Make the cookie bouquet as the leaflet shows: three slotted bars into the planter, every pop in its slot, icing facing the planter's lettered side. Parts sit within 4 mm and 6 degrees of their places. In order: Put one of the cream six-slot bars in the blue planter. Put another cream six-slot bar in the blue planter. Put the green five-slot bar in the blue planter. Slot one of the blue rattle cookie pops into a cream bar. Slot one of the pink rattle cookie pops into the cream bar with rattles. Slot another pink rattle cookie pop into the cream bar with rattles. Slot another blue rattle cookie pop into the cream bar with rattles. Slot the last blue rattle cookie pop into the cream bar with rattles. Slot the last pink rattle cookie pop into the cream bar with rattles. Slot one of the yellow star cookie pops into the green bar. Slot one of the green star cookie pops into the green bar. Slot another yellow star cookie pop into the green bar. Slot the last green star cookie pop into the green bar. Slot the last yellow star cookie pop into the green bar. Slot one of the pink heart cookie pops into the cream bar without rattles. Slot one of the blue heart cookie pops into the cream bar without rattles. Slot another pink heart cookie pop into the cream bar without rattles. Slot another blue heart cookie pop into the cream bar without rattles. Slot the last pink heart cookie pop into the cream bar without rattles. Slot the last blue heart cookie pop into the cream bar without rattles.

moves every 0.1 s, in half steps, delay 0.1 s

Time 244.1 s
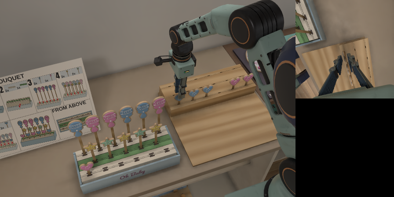C550 R522742461500600500468500595019e556618400

R500528500
R500514500
R502506499
hold
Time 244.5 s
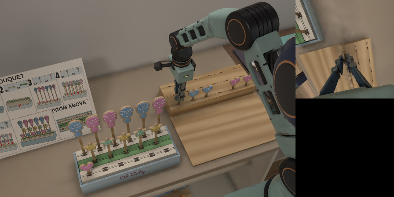C550 R522747461500600500468500595013e555621402

R500500500
R500500500500500500494
hold
hold
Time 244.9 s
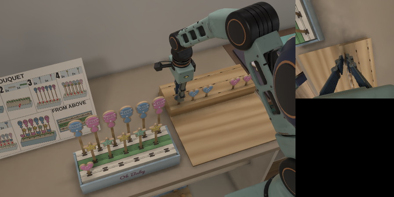C550 R522747461500600500468500595009e555621402

hold
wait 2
R500486500
R500468500
R500444500
